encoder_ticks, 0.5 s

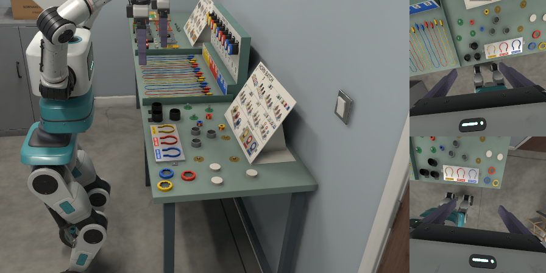R joints -10 145 44 82 146 -112 32, 346 -273 444, 0 0 -100, 0 -100 0, 128. L joints 149 11 -123 69 -32 99 -135, 433 82 382, 0 0 -100, 0 -100 0, 128. Torso joints 343. Base. Camera 340 -1659 937, 14 85 -50, 99 -14 5
1938,3703,2546,2980,3708,773,2408,128,3742,2173,645,2835,1685,3176,515,128,343,0,0,2048

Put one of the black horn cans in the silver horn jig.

1944,3700,2546,2985,3708,772,2410,128,3747,2174,647,2841,1686,3176,518,128,343,99,9,2169
